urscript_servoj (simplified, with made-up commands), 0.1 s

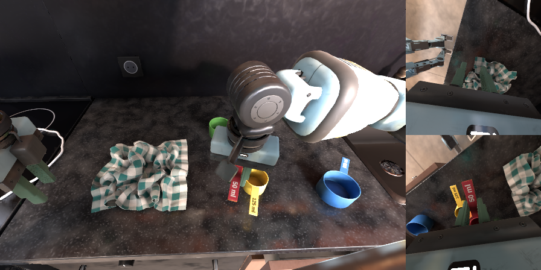R joints 107 39 -78 126 94 -99 115, 368 -133 1033, 1 1 -100, 46 89 1, 18. L joints 112 54 -76 122 99 -102 -21, 401 235 1071, 0 0 -100, 100 0 0, 32. Torso joints 458. Base. Head -12 44. Camera 162 -17 1379, 70 -15 -69, -21 -98 0
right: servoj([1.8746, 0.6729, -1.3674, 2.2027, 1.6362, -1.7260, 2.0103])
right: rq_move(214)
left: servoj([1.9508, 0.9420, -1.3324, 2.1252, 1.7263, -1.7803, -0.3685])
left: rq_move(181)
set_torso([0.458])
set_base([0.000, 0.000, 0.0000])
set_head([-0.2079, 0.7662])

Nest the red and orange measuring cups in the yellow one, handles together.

right: servoj([1.8590, 0.7796, -1.3517, 2.2576, 1.6396, -1.7252, 1.9605])
right: rq_move(234)
